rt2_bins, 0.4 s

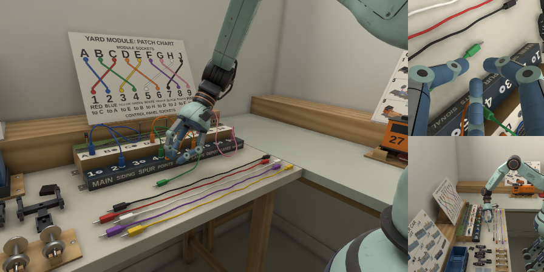R 465 68 71, -10 60 -79, 79 53 31, 21, tips 0 -18 147, 16 9 147, -16 9 147. Base. Camera -39 349 326, 76 -56 -33, -58 -81 4

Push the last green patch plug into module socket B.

0 123 152 104 128 128 121 216 128 128 128 128 128 128 128 128 128 128 128 128
